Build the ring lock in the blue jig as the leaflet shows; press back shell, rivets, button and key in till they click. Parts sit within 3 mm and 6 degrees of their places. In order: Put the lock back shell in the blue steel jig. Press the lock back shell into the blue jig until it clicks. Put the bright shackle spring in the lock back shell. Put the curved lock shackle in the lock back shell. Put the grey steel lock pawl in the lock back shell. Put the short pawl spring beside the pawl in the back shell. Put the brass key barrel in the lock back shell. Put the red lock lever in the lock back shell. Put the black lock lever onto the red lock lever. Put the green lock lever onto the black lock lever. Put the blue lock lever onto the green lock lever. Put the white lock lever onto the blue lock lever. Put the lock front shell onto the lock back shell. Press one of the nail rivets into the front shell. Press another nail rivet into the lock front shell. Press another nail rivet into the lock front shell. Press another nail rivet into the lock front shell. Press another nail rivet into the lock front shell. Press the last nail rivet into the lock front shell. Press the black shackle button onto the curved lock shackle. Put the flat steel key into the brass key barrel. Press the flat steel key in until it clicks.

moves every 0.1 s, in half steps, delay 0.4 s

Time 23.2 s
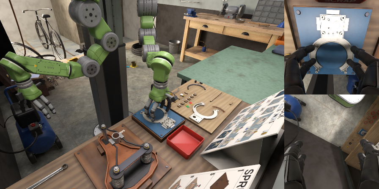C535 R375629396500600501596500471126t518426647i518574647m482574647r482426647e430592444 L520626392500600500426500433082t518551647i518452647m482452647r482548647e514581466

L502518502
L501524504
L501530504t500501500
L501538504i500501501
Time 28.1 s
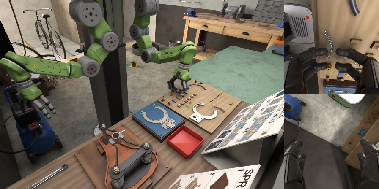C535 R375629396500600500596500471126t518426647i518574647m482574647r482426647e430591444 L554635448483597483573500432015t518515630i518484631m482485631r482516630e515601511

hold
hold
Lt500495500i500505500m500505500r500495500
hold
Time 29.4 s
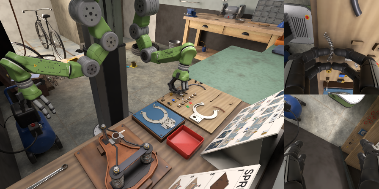C535 R375629396500600500596500471126t518426647i518574647m482574647r482426647e430592444 L554636448484597483573500432007t518512631i518489631m482493631r482507631e515600511

L498478500500494500500
L492466488500482500500m500504498
L482460468500464500500
L474464450500450500500
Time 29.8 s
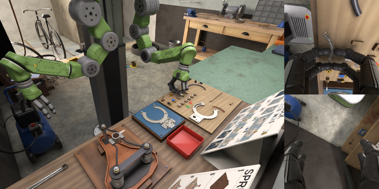C535 R375629396500600500596500471126t518426647i518574647m482574647r482426647e430592444 L554636448484597483573500432004t518511630i518491630m482494630r482506630e515600511

L467476436500440502500
L464484429500432502500
L463490431498428500500
L463492433498428500500
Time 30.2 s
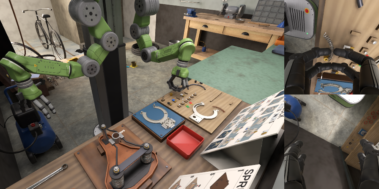C535 R375629396500600500596500471126t518426647i518574647m482574647r482426647e430592444 L552629443488597480585500448004t518511630i518491630m482494630r482506630e515599510

L463490433498428502500
L463490431500426502500
L462492429500428500500
L463494431498434500500
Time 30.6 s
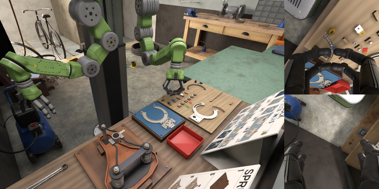C535 R375629396500600501596500471126t518426647i518574647m482574647r482426647e430592444 L543626425501597476600500503004t518511630i518491630m482494630r482506630e516604501

L467496436498444502500
L474504450498458502500
L482514468498472500500
L491516484498484500500
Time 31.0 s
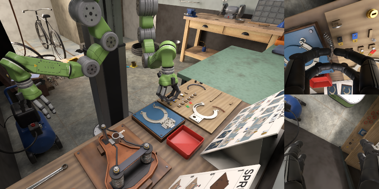C535 R375629396500600500596500471126t518426647i518574647m482574647r482426647e430592444 L536625411512597480587499549004t518511630i518491630m482494630r482506630e515602491

hold
hold
L499498504
hold
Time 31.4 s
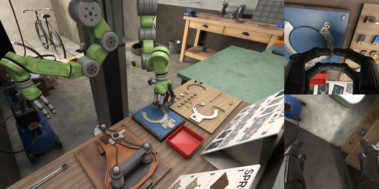C535 R375629396500600501596500471126t518426647i518574647m482574647r482426647e430592444 L531627401517597484570500572004t518511630i518491630m482494630r482506630e513600480

L500500502500502500500
L498504502500506500500
L498506502500508500500
L499508504
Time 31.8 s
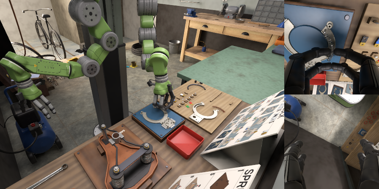C535 R375629396500600500596500471126t518426647i518574647m482574647r482426647e430592444 L531627401517597483569500573004t518511630i518491630m482494630r482506630e513600480

L499508504
L500508502
L500506502
L502506502
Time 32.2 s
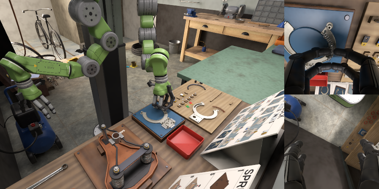C535 R375629396500600501596500471126t518426647i518574647m482574647r482426647e430592444 L530629401517597483572500570004t518511630i518491630m482494630r482506630e513601481

hold
hold
L500490502
L500478502
